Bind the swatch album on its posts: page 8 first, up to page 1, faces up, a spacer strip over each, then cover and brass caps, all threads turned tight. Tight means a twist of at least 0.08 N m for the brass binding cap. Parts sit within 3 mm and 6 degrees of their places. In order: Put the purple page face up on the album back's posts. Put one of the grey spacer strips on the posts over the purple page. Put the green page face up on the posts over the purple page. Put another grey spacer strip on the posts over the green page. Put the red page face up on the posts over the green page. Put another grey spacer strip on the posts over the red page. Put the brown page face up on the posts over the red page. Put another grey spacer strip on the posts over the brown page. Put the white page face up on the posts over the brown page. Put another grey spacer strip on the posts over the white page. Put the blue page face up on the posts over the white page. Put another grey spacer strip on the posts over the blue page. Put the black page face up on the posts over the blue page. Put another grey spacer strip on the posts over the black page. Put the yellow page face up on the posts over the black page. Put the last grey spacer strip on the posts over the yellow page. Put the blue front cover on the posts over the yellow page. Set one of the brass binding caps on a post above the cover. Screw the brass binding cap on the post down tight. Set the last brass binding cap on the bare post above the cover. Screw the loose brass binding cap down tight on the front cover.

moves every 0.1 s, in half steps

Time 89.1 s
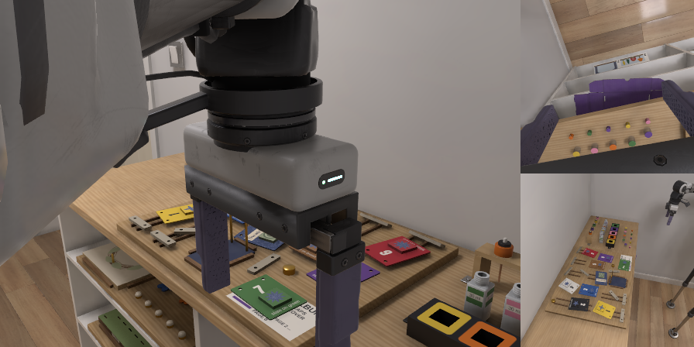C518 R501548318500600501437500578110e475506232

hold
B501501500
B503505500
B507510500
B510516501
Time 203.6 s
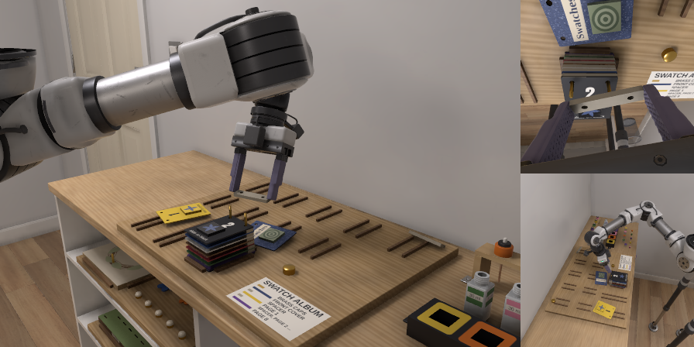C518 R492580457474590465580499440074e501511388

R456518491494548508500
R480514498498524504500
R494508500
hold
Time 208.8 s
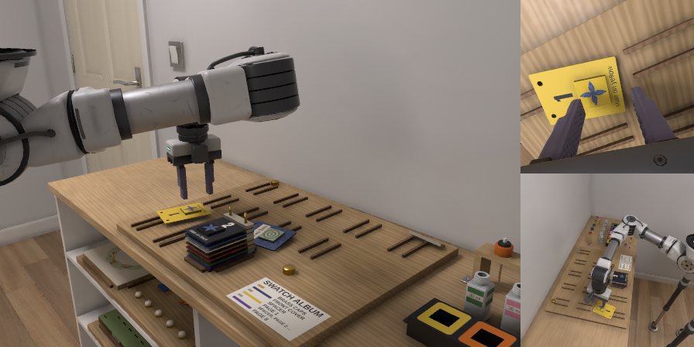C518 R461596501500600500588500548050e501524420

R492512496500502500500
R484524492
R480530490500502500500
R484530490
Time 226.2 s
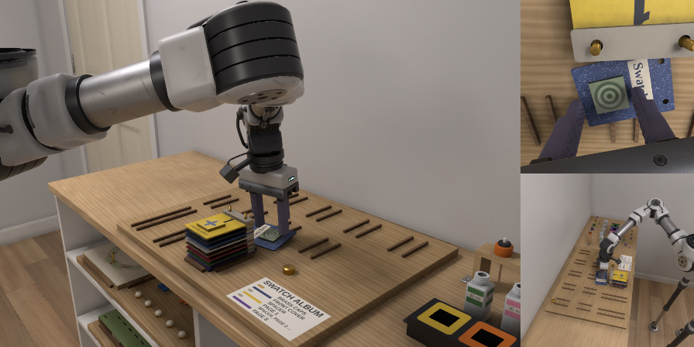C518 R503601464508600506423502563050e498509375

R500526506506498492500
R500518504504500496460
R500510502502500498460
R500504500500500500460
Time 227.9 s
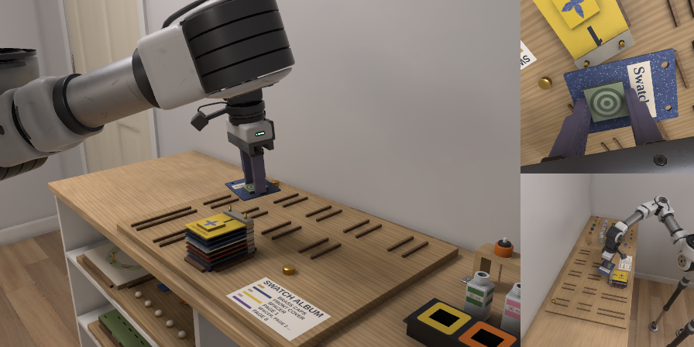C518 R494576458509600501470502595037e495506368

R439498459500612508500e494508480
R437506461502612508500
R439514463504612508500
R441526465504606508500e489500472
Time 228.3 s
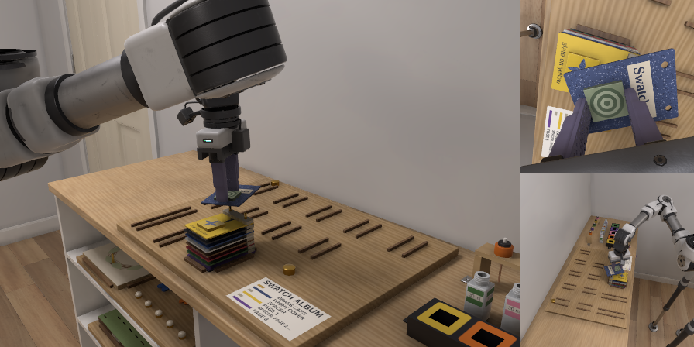C518 R482578451503600498545500589037e493505363

R449536469506594506500e497530470
R464532479504566504500e502536478
R480522490502538502500e500516488
Re500504496
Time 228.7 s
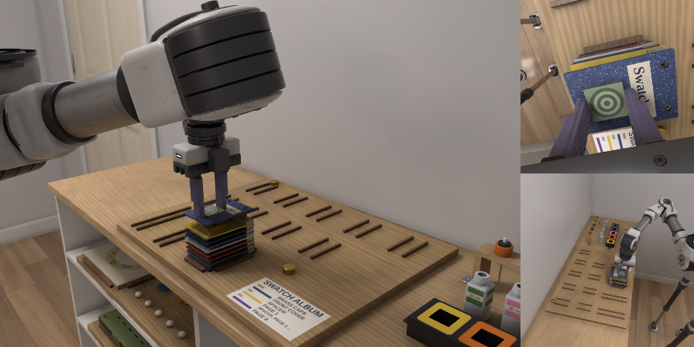C518 R476584447500600500577500564037e493510359

R498504498500504500500
R500500500
hold
hold
R500502500
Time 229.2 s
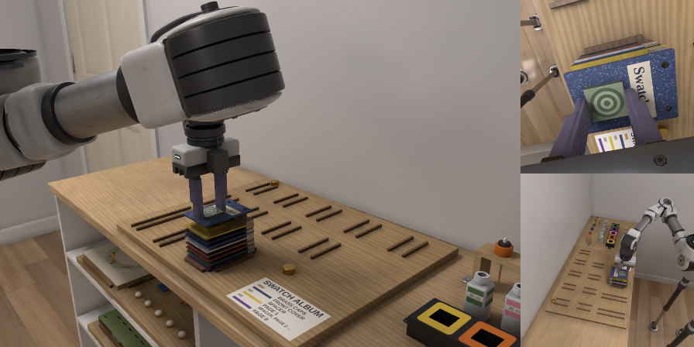C518 R475584447500600500577500564037e493510359

R500506500
R500510500
R500512500
R500512500
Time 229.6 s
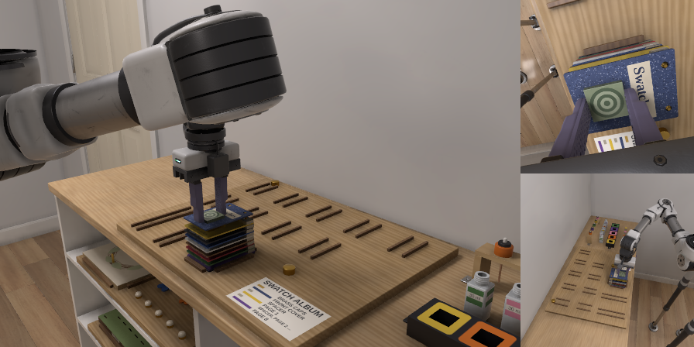C518 R476586447500600500577500564037e493511359

R500512500
R500508500
R500504500
R500500500
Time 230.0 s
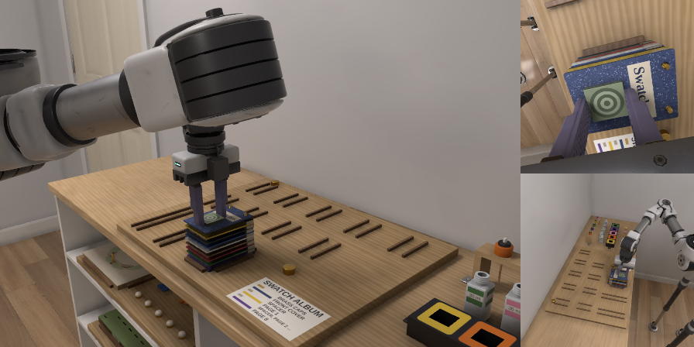C518 R476587447500600500577500564037e493512359

hold
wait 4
R500502500
R500504500500500500510
R500504500500500500509
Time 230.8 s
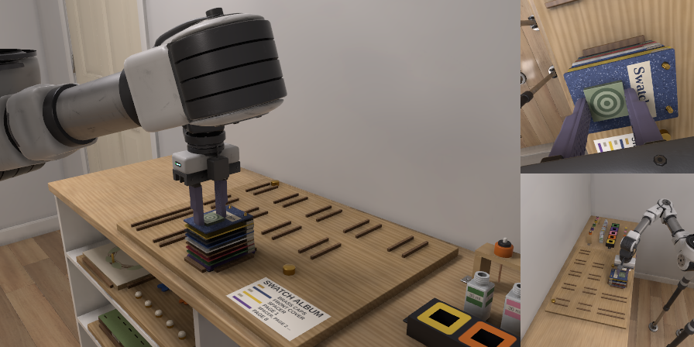C518 R475587447500600500577500564037e493512359

hold
hold
R500498500
R502482498
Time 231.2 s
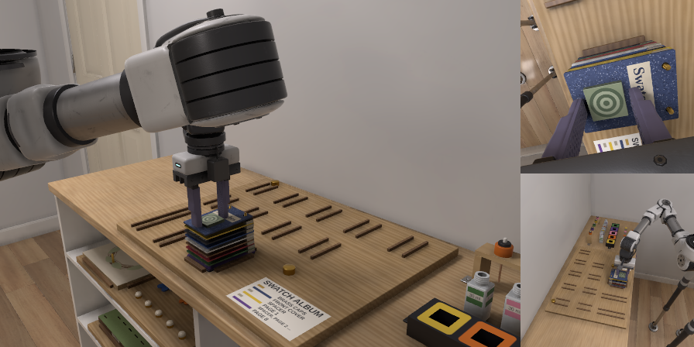C518 R475587447500600500577500564046e493512359

R508466496
R530458489
R558468479
R593506466
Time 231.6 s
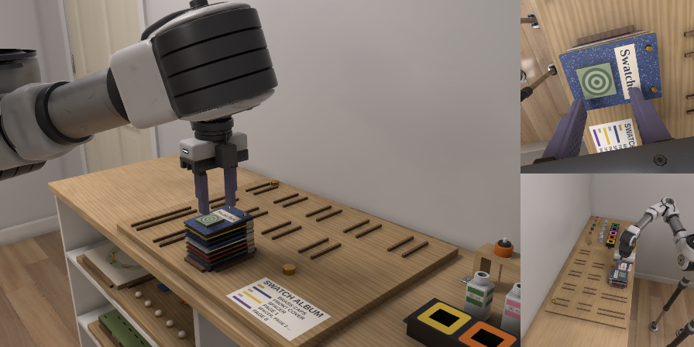C518 R481580445500600500577500564046e490509355

R617546456500500500486
R625576452
R615580456500500500500
R581562470
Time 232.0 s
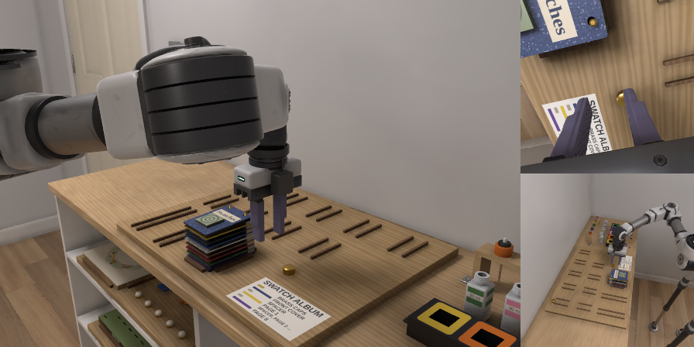C518 R505592435499600500577501564032e488518347

R546538483
R518516494
R506506498
hold
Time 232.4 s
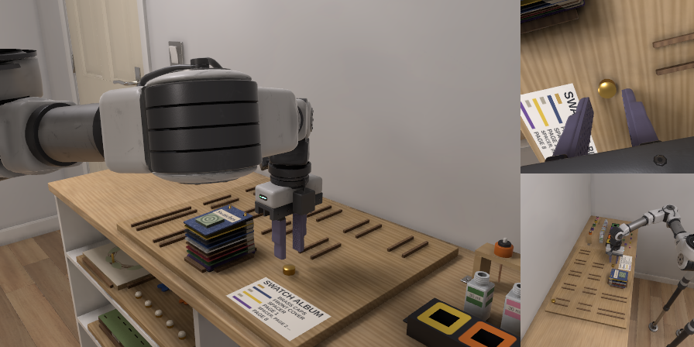C518 R511597433500600500577500564032e488521346

hold
hold
R500512500
R498524500
R498532502
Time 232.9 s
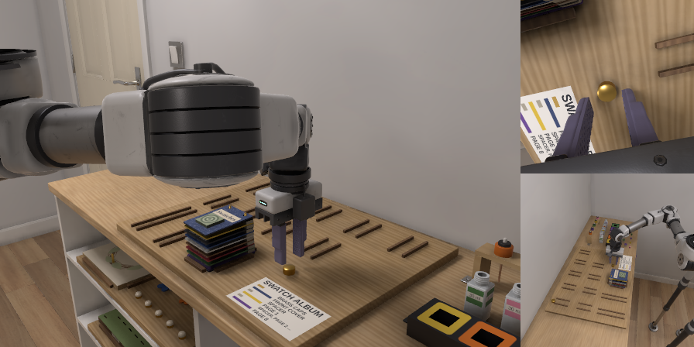C518 R511600433500600500577500564032e489522347

R498532502
R500526500
R500518500500500500468
R500510500
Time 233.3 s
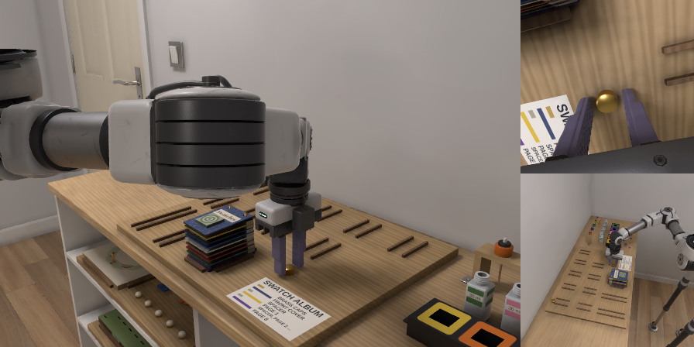C518 R511605433500600500577500564032e490525347

hold
hold
hold
hold
R500498500
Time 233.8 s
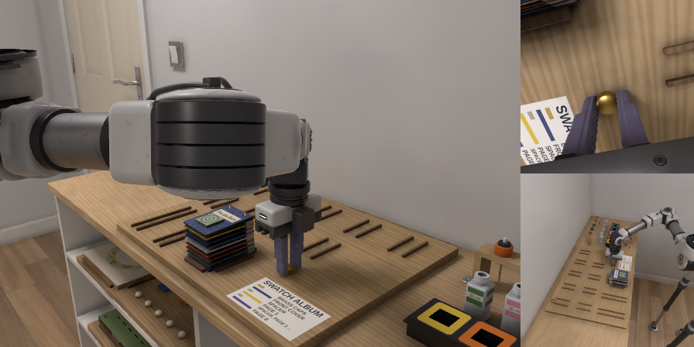C518 R511606433500600500577500564021e490525347

R500488500
R498472504500498500500
R488438514500488500500
R473406528500476500500
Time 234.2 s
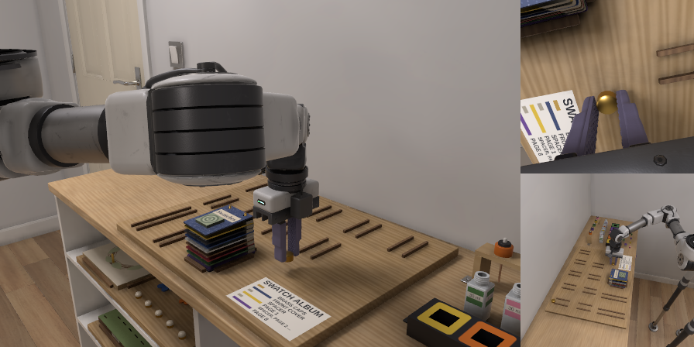C518 R509597435500600500574500568021e489522347

R455392545500460500500
R443404557500450500500
R441442561500448500500
R445480557500452500500
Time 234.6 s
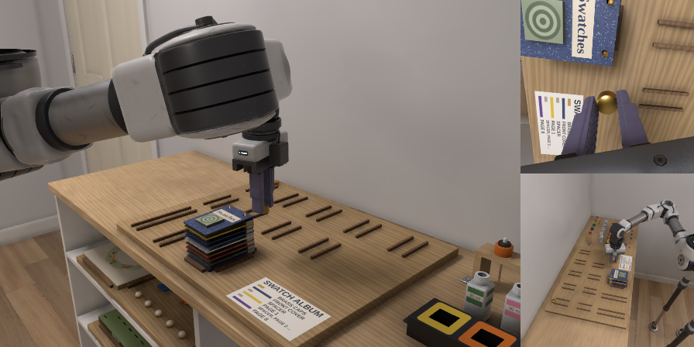C518 R498581446500600500548500588021e491513354

R461506541500466502500
R478514524500480502500
hold
R498504502
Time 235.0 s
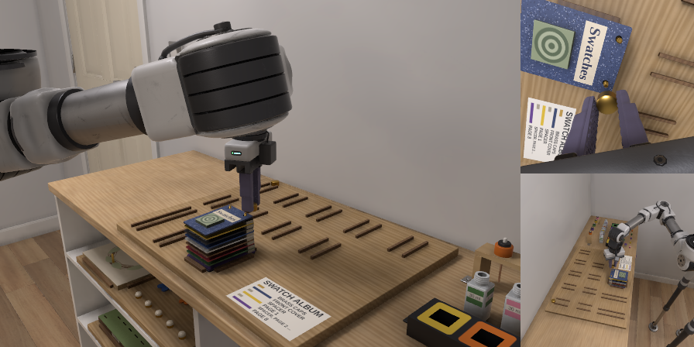C518 R494583451500600500536500593021e494514360

hold
hold
R498500502
R494502504
R490504504
